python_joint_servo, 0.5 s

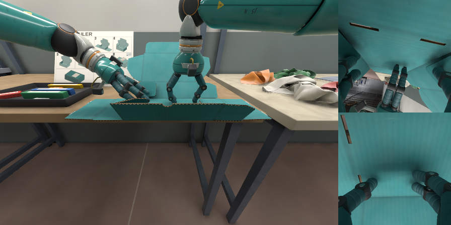R joints 92 38 -59 89 -113 92 154, 559 -55 821, 15 1 -99, -3 100 1, 55, tips 0 -36 146, 12 36 146, -12 35 147. L joints 91 67 -80 94 -44 41 28, 532 79 841, 1 -77 -63, 99 11 -11, 118, tips 0 70 144, 12 -67 146, -12 -64 147. Torso joints 407. Base. Head 0 28. Camera 189 0 963, 88 0 -47, 0 -100 0
right.servo_j([1.598, 0.669, -1.036, 1.550, -1.964, 1.612, 2.695])
right.gripper.move(0.055)
right.move_thumb(0.000, -0.036, 0.146)
right.move_index(0.012, 0.036, 0.146)
right.move_middle(-0.012, 0.035, 0.147)
left.servo_j([1.585, 1.168, -1.394, 1.636, -0.762, 0.721, 0.482])
left.gripper.move(0.118)
left.move_thumb(0.000, 0.070, 0.144)
left.move_index(0.012, -0.067, 0.146)
left.move_middle(-0.012, -0.064, 0.147)
torso.move(0.407)
base.move(0.000, 0.000, 0.000)
head.move(0.000, 0.490)

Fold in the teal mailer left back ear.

right.servo_j([1.595, 0.652, -1.059, 1.539, -1.981, 1.614, 2.700])
right.gripper.move(0.063)
right.move_index(0.012, 0.052, 0.149)
right.move_middle(-0.012, 0.036, 0.147)
left.servo_j([1.584, 1.172, -1.391, 1.634, -0.759, 0.728, 0.479])
left.gripper.move(0.112)
left.move_thumb(0.000, 0.063, 0.145)
left.move_index(0.012, -0.061, 0.147)
left.move_middle(-0.012, -0.061, 0.147)
